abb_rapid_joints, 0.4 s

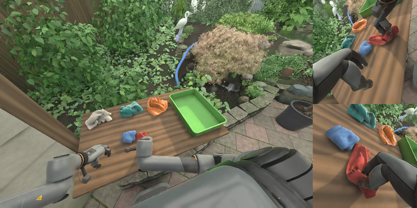R joints 8 26 -65 108 -8 -88 91, 384 -43 42, -18 7 -98, 91 -36 -19, 10, tips 16 27 125, 24 54 125, 6 54 126, -13 49 121. L joints 44 88 -97 134 9 -28 61, 374 191 125, -6 6 -100, -76 64 9, 44, tips 17 -16 123, 26 -77 125, 6 -77 125, -15 -77 121. Torso joints 771. Base. Camera 125 -26 745, 64 -23 -73, -33 -94 0
T_ROB_R: MoveAbsJ [8.4,26.3,-64.6,108.4,-7.7,-87.6,90.6], vmax, fine, tool0;
T_ROB_R: g_MoveTo 10.3;
T_ROB_R: Set_thumb [16.0,27.0,125.2];
T_ROB_R: Set_index [24.1,54.0,125.4];
T_ROB_R: Set_middle [5.6,53.6,125.8];
T_ROB_R: Set_ring [-12.7,49.1,121.3];
T_ROB_L: MoveAbsJ [43.8,87.9,-97.4,134.3,9.0,-28.5,61.1], vmax, fine, tool0;
T_ROB_L: g_MoveTo 44.3;
T_ROB_L: Set_thumb [17.1,-16.4,123.5];
T_ROB_L: Set_index [26.3,-77.0,124.8];
T_ROB_L: Set_middle [5.6,-77.4,124.8];
T_ROB_L: Set_ring [-15.3,-77.3,121.2];
Set_torso [770.9];
Set_base [0.0,0.0,0.0];

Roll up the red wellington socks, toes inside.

T_ROB_R: MoveAbsJ [12.4,25.6,-56.3,107.6,13.0,-89.5,77.1], vmax, fine, tool0;
T_ROB_R: g_MoveTo 0.0;
T_ROB_R: Set_thumb [19.0,55.0,116.2];
T_ROB_R: Set_index [23.1,41.5,120.6];
T_ROB_R: Set_middle [5.6,45.4,122.0];
T_ROB_R: Set_ring [-12.2,48.4,120.4];
T_ROB_L: g_MoveTo 44.6;
T_ROB_L: Set_thumb [16.9,-16.2,123.4];
T_ROB_L: Set_index [26.1,-76.3,124.8];
T_ROB_L: Set_middle [5.6,-77.0,124.8];
T_ROB_L: Set_ring [-15.2,-77.2,121.2];
